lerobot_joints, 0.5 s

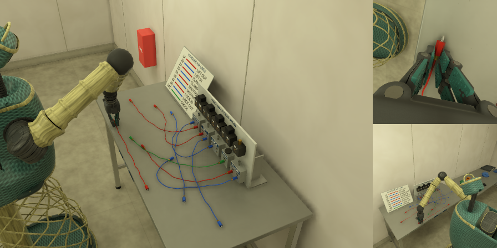R joints 121 0 47 111 -67 -43 5, 577 142 18, 0 0 -100, 99 -13 0, 13. Torso joints 645. Base. Camera 4 -1569 1368, 42 67 -61, 85 -53 0
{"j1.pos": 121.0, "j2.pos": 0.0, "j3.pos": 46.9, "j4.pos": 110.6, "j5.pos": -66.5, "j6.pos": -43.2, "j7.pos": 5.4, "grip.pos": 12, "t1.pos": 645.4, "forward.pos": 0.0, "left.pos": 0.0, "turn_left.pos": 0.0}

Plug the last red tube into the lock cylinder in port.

{"j1.pos": 125.4, "j2.pos": 5.9, "j3.pos": 46.8, "j4.pos": 113.1, "j5.pos": -63.2, "j6.pos": -45.0, "j7.pos": 7.5, "grip.pos": 0, "t1.pos": 646.3, "forward.pos": 0.0, "left.pos": 0.0, "turn_left.pos": 0.0}
